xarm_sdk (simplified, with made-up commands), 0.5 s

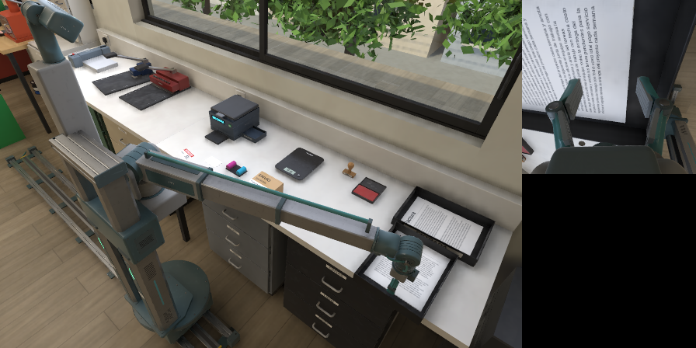R 369 -991 45, 19 -1 -98, -98 3 -19, 70. Base. Camera -417 -1047 1101, 57 49 -66, 65 -76 -1
arm.set_servo_cartesian([369.1, -990.9, 44.7, -168.9, -0.2, -91.8])
arm.set_gripper_position(619)
base.move(0.0, 0.0, 0.0)

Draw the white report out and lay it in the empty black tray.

arm.set_servo_cartesian([362.0, -990.2, 151.1, -168.8, -0.2, -91.9])
arm.set_gripper_position(849)
